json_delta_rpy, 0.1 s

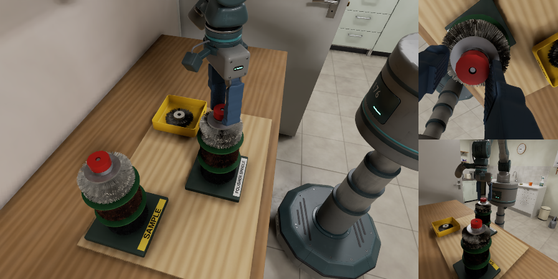R 626 211 1103, 1 -1 -100, 52 -85 1, 46. Camera 604 626 1443, 7 -67 -74, -99 -11 1

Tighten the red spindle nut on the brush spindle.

{"arm": {"position": {"x": 2.3, "y": 0.5, "z": -0.2}, "rotation": {"roll": 0.0, "pitch": 0.0, "yaw": 5.4}}}
